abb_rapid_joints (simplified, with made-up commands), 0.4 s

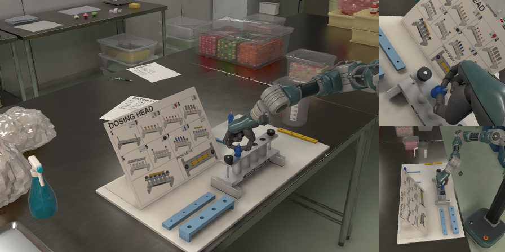R joints 25 68 -42 123 33 -66 57, 481 -260 147, 2 -2 -100, 100 -7 2, 5, tips 18 32 107, 18 59 109, 7 45 63, -10 43 56, -22 42 51. Torso joints 777. Base. Camera 343 966 861, 22 -87 -45, -97 -24 -1
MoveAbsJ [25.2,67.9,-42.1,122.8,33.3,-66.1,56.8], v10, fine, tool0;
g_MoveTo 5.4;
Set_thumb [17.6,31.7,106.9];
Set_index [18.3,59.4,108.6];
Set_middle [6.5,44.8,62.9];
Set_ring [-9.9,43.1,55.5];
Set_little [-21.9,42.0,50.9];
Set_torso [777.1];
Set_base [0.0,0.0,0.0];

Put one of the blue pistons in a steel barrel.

MoveAbsJ [24.1,67.4,-42.6,122.0,31.7,-64.9,57.2], v30, fine, tool0;
g_MoveTo 0.0;
Set_thumb [17.3,36.9,104.5];
Set_index [20.2,49.3,103.1];
Set_ring [-10.0,42.9,55.6];
Set_little [-21.6,42.0,50.9];
Set_base [0.0,0.1,0.0];
